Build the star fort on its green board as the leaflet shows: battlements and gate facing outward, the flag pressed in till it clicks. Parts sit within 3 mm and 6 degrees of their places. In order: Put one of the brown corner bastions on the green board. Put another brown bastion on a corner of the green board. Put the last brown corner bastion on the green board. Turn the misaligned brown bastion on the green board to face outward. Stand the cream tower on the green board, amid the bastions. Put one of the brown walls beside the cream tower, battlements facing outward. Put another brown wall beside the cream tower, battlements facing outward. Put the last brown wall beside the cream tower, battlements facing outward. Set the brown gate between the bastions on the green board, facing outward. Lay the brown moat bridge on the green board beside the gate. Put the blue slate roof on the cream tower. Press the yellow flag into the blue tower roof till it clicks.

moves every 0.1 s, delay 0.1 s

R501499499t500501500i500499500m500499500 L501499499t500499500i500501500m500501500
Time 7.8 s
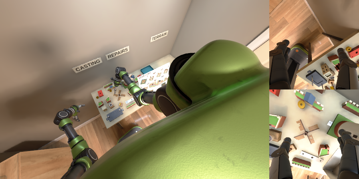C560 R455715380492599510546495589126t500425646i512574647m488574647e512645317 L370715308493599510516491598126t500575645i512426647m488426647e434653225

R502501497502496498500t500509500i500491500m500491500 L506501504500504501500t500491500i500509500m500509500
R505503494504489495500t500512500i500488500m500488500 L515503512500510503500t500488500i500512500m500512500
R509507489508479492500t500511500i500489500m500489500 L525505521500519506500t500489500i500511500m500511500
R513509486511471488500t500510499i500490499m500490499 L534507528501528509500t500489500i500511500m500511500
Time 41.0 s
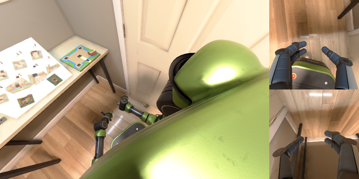C560 R461731345458587525450500413057t500462646i512536646m488536646e545656273 L431727304468590528567500574041t500530646i512471647m488472647e452655193

R500526500e500527500 L500526500e500527500
R500526500e500527500 L500526500e500527500
R501526500e500527500 L501526500e500527500
R500527499e500527500 L501527499e500527500
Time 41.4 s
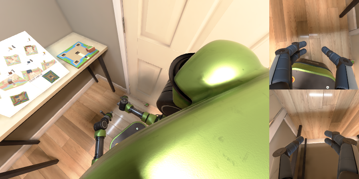C560 R461731346458587524450500413057t500462646i512536646m488536646e545655273 L431727304468590528567500574041t500530646i512471647m488472647e452654193

R500527499e500527500 L501527499e500527500
R500526499e500527500 L500526499e500527500
R500525500e500527500 L500525500e500527500
R500526500e500527500 L500527500e500527500
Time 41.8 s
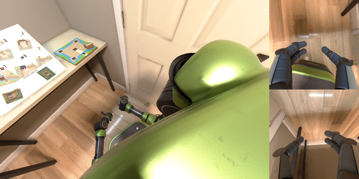C560 R461731345458587524450500413057t500462646i512536646m488536646e545655273 L431727304468590528567500574041t500530646i512471647m488472647e452654193

R501527500e500527500 L500527500e500527500
R501527500e500527500 L500526500e500527500
R500527500e500527500 L500527500e500527500
R500526499e500527500 L500526499e500527500
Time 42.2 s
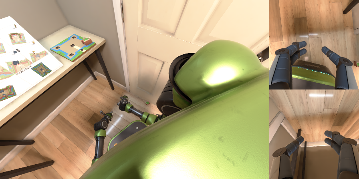C560 R461731346458587524450500413057t500462646i512536646m488536646e545655273 L431727304468590528567500574041t500530646i512471647m488472647e452654193

R500526499e500527500 L500526499e500527500
R500526499e500527500 L500526500e500527500
R500527500e500527500 L501527500e500527500
R500526500e500527500 L501526500e500527500
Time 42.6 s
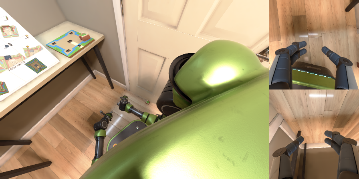C560 R461731345458587524450500413057t500462646i512536646m488536646e545656273 L431727304468590528567500574041t500530646i512471647m488472647e452655193

R500526500e500527500 L500526500e500527500
R500526500e500527500 L500526499e500527500
R501527500e500527500 L500527499e500527500
R501526500e500527500 L500526500e500527500
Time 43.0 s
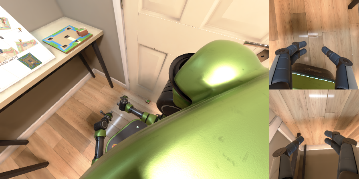C560 R461731345458587524450500413057t500462646i512536646m488536646e545656273 L431727304468590528567500574041t500530646i512471647m488472647e452655193

R500526500e500527500 L500526500e500527500
R500526499e500527500 L500526500e500527500
R500526499e500527500 L500526500e500527500
R500526500e500527500 L500527500e500527500
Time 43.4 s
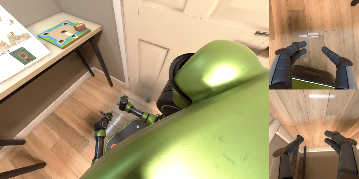C560 R461731345458587524450500413057t500462646i512536646m488536646e545655273 L431727304468590528567500574041t500530646i512471647m488472647e452654193

R500525500e500527500 L500526500e500527500
R500523500e501527499 L500523500e500527499
R500519500e502526499 L501519500e500525498
R500515500e502520499 L501514499e500520498
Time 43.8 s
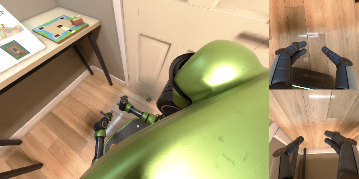C560 R461731345458587524450500413057t500462646i512536646m488536646e545656273 L431727304468590528567500574041t500530646i512471647m488472647e452655193

R500509500e501512499 L501509499e500512499
hold
L500502500
hold
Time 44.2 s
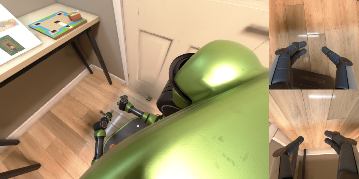C560 R461729345458587524450500413057t500462646i512536646m488536646e546655273 L431725304468590528567500574041t500530646i512471647m488472647e452654192

hold
hold
R500501500 L500501500
R500507500e500507500 L500506500e500507500
R500515500e500516500 L500515500e500516500
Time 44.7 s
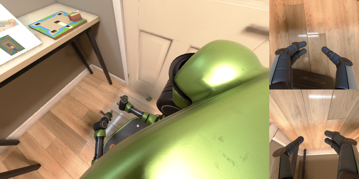C560 R461730345458587524450500413057t500462646i512536646m488536646e545655273 L431726304468590528567500574041t500530646i512471647m488472647e452654192

R501524500e500524500 L500524500e500524500
R500528500e500527500 L500529500e500527500
R500528499e500527500 L500528500e500527500
R500522499e501525500 L500522500e500525499
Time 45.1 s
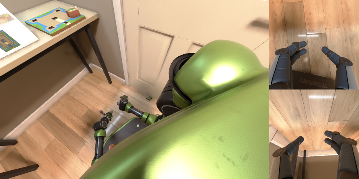C560 R461730346458587524450500413057t500462646i512536646m488536646e545656273 L431726304468590528567500574041t500530646i512471647m488472647e452655193

R500513500 L500513500
hold
hold
hold
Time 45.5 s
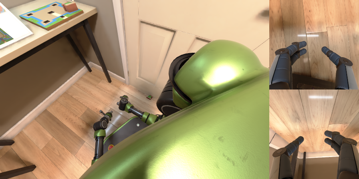C560 R461729346458587524450500413057t500462646i512536646m488536646e546655273 L431725304468590528567500574041t500530646i512471647m488472647e452654192

R513503503500506500500t500498499i500503500m500502500
R527505506500513500500t500498499
R545509511499524499500t500498500m500502500
R556511514499534499500
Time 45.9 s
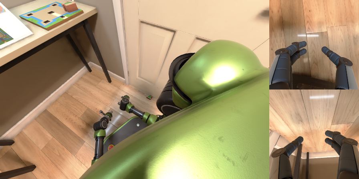C560 R466730347460587528443500418060t500461645i512538646m488538646e546655272 L431726304468590528567500574041t500530646i512471647m488472647e452654192

R562512515499540499500
R561512516499543499500
R559511516499544499500
R556511515499545498500
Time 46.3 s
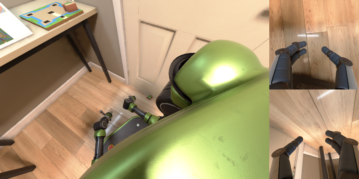C560 R489735353478588542410499455061t500460646i512539646m488538646e546655270 L431726304468590528567500574041t500530646i512471647m488472647e452654193

R554510515499545498500
R553510514498546499500
R553510515498545499500
R553510515498545500500
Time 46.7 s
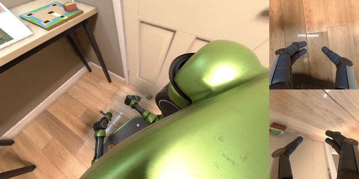C560 R505738357499589546400500499062t500460646i512539646m488538646e542655272 L431726304468590528567500574041t500530646i512471647m488472647e452654192

R555510516498545500500
R556510517498545500500
R560511518499545500500
R562513519499543500500
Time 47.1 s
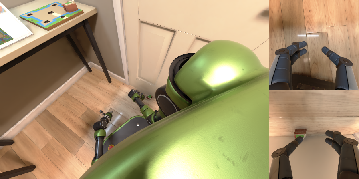C560 R524742363521590538413500549062t500460646i512539646m488538646e535656280 L431726304468590528567500574041t500530646i512471647m488472647e452654192

R558513517499536500500
R549513514499528500500
R533513509499517500500
R519512505500509500500
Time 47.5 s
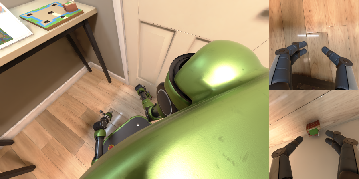C560 R542747368534591526439500579062t500460646i512539646m488538646e531655292 L431726304468590528567500574041t500530646i512471647m488472647e452654192

R508509502500504500500
R503506501
hold
hold
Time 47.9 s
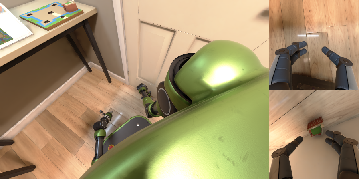C560 R546750369535591524443500582062t500460646i512539646m488538646e531654298 L431726304468590528567500574041t500530646i512471647m488472647e452654192

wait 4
R499499501
hold
hold
hold
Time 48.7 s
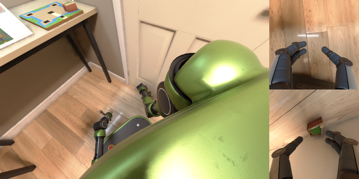C560 R545750369535591524443500582062t500460646i512539646m488538646e531654298 L431726304468590528567500574041t500530646i512471647m488472647e452654192

R502500504
R504501506
R505504508
R505507507
R504516504
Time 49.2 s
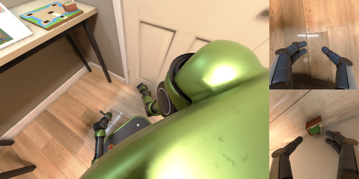C560 R546750371535591524443500582062t500460646i512539646m488538646e531653300 L431726304468590528567500574041t500530646i512471647m488472647e452654192

R502523503
R501525501
R500523500
R500518499
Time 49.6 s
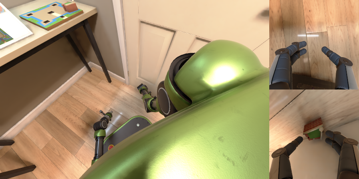C560 R547758372535591524443500582062t500460646i512539646m488538646e529651310 L431726304468590528567500574041t500530646i512471647m488472647e452654192

R500512499t500504500i500496500m500496500
R500506500t500511500i500489500m500490500
Rt500505499i500496500m500496500
Rt500502500i500498500m500498500
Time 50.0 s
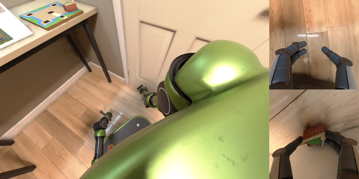C560 R547762372535591524443500582050t500466646i512533646m488533646e528649315 L431726304468590528567500574041t500530646i512471647m488472647e452654192

Rt500501500i500500501m500499500
Rt500509498i500493499m500493499
Rt500517496i500487498m500488498
Rt500520494i500484496m500485496
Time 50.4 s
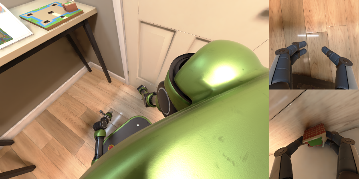C560 R547762372535591524443500582046t500469645i512532647m488531646e528649315 L431726304468590528567500574041t500530646i512471647m488472647e452654192

Rm500485497
Rt500518495i500483496m500484496
hold
hold
R500495500 L497487500500501500500t500506500i500495500m500494500
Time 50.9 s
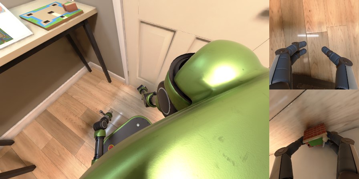C560 R547762372535591524443500582044t500470644i512531646m488531646e528649315 L431726304468590528567500574041t500530646i512471647m488472647e452654192

R498490500500499500500 L494473500500502500500
R492484498499492501500 L489455501500503500500
R484479497498484502500 L486443501500505500500t500502500
R476475499497474503500 L484434501500506500500
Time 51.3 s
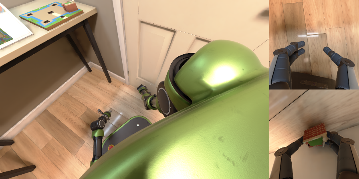C560 R545758371532591525437501578044t500470644i512531646m488531646e529652307 L428714304469591529569500572051t500535646i512467647m488466647e453654191

R470472502497467503500 L483431501500507500500
R468471506498462503500 L482430502500507500500
R468471509499460503500 L482430502500507500500
R469470511500459504500 L482430502500507501500
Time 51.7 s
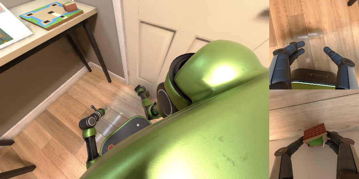C560 R534749373517593532412500547044t500470644i512531646m488531646e531655292 L423691305472590532575499566051t500535646i512467647m488466647e454654195

R470470511501458504500 L483432501500506501500
R470469511502458503500 L485439501500505500500
R469469510503458502500 L488450501
R468468510504458501500 L492468501499502500500
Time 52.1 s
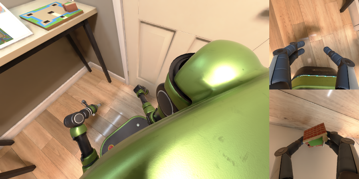C560 R524739377496593536400496501044t500470644i512531646m488531646e534656281 L418670305474590534579499562052t500535646i512467647m488466647e452656204

R469468509505459501500 L496484500
R473471508506464500500 L499494500
R478476506505471500500
R486484504504481500500
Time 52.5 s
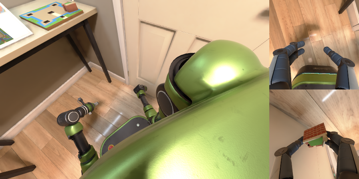C560 R514730380481591536409497459044t500470644i512531646m488531646e537656274 L417666306474591534579500561052t500535646i512467647m488466647e450656207

hold
R498497500
hold
hold
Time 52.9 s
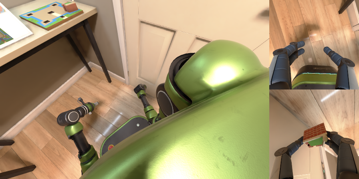C560 R512728380477590536413497452044t500470644i512531646m488531646e537656273 L417666306474591533579500561052t500535646i512467647m488466647e450656207

hold
hold
hold
L499500501
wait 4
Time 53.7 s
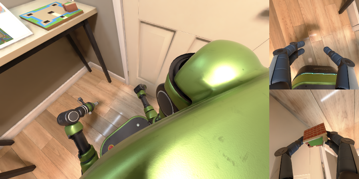C560 R512728380477590536412497452044t500470644i512531646m488531646e537656273 L416666306474591533579500561052t500535646i512467647m488466647e450656208

L500498499
R500496500 L500496499
R500492500e500493500 L500492499e500493499
R500487500e500488500 L501488500e500488499
R500483500e500482501 L501483500e501482499
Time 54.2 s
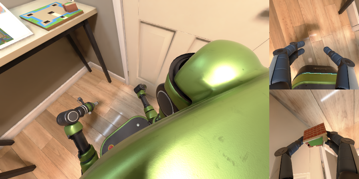C560 R512727380477590536412497452044t500470644i512531646m488531646e537655273 L416666306474591534579500561052t500535646i512467647m488466647e450656208

R500479500e500479501 L501480500e501478499
R500475500e500475500 L500475499e500475499
R500471500e500473500 L500471499e500473500
R500467499e500472499 L500467499e499472502
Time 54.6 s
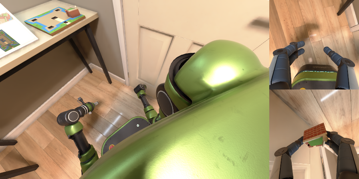C560 R512728380477590536412497452044t500470644i512531646m488531646e537657273 L417666306474591533579500561052t500535646i512467647m488466647e450657208

R500466499e501472499 L500466500e499472503
R500467499e500472499 L500467500e499472502
R500470500e500472500 L500470500e500472501
R500472500e500472500 L500472500e500472499
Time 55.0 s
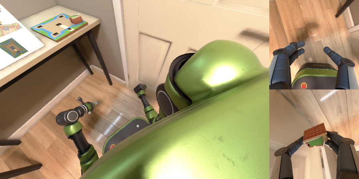C560 R512726380477590536412497452044t500470644i512531646m488531646e537655272 L417664306474591534579500561052t500535646i512467647m488466647e450656209

R500472500e500472501 L500473499e501472499
R500472500e500472500 L500472499e500472499
R500471500e500472500 L500472499e500472500
R500472500e500472500 L500472500e500472499
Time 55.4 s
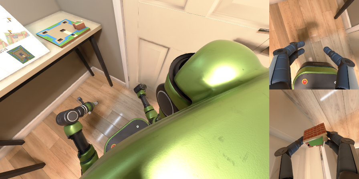C560 R512726380477590536412497452044t500470644i512531646m488531646e537655273 L416664306474591533579500561052t500535646i512467647m488466647e450656208

R500471500e500472500 L500472500e500472500
R500470500e500472500 L500471500e500472500
R500471500e500472500 L501471499e500472500
R501470499e500472500 L501470499e500472500
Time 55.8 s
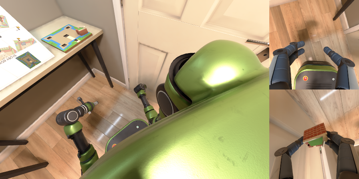C560 R512726380477590536412497452044t500470644i512531646m488531646e537655273 L416664306474591534579500561052t500535646i512467647m488466647e450656209

R501472499e500472500 L500472499e500472499
R500472499e500472500 L500473499e500472499
R500472500e500472500 L500472500e500472500
R500472500e500472501 L500472500e500472499
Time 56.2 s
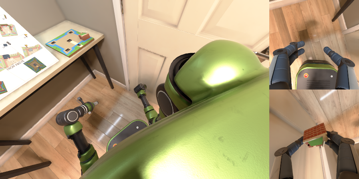C560 R512726380477590536412497452044t500470644i512531646m488531646e537655272 L417665306474591533579500561052t500535646i512467647m488466647e450656208

R500471500e500472500 L500471500e500472500
R500470500e500472500 L500471499e500472500
R500471500e500472500 L500472499e500472499
R500471499e500472500 L500471499e500472499
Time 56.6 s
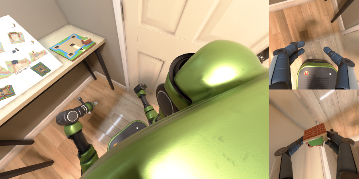C560 R512726380477590536412497452044t500470644i512531646m488531646e537657272 L416664306474591533579500561052t500535646i512467647m488466647e450657208

R500471499e500472500 L500471499e500472500
R500471499e500472500 L501471499e500472500
R500472500e500472500 L501472500e500472500
R500471500e500472500 L501471500e500472500
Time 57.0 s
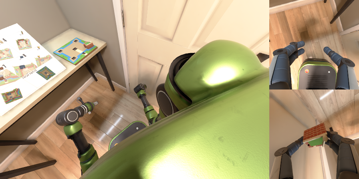C560 R512726380477590536412497452044t500470644i512531646m488531646e537657272 L417664306474591533579500561052t500535646i512467647m488466647e450657208

R500472500e500472501 L500472499e500472499
R501471499t500517496m500483496e500472500 L500471499e500472500
R501472499e500472500 L500472499e500472499
R501471499e500472500 L500472499e500472500
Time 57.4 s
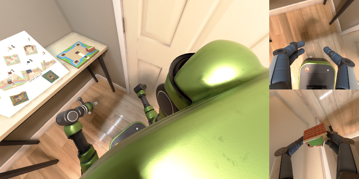C560 R512726380477590536412497452044t500470645i512531646m488530646e537655272 L417664306474591533579500561052t500535646i512467647m488466647e450656208

R500471500e500472501 L500472500e500472500
R500472500e500472501 L500472499e500472499
R500473500i500485496m500485496e500472501 L500473499e501472499
R500477499e500472501 L500477499e501472497
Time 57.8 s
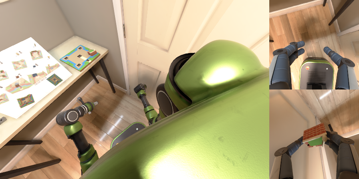C560 R512727380477590536412497452044t500470645i512531646m488530646e537655273 L417665306474591533579500561052t500535646i512467647m488466647e450656208

R500480499e500476501 L500481499e501476497
R500485499e500482501 L500485500e501482498
R500489500e500489501 L501490500e500489499
R500494500
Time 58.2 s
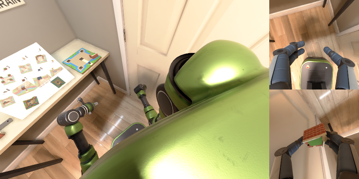C560 R512728380477590536412497452044t500470645i512531646m488530646e537656273 L416666306474591533579500561052t500535646i512467647m488466647e450656208

L501497499
L500498499
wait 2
L500498499
R500496499 L500497499
R500493499e500495500 L500493499e500495500
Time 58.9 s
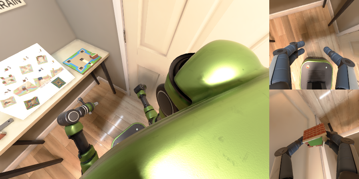C560 R512728380477590536412497452044t500470645i512531646m488530646e537656273 L417666306474591533579500561052t500535646i512467647m488466647e450656208

R500489499e500490500 L500489499e500490500
R500485499e500484501 L500485499e500484499
R501481500e500481501 L501481499e500480499
R501476500e500477501 L501477499e500477499
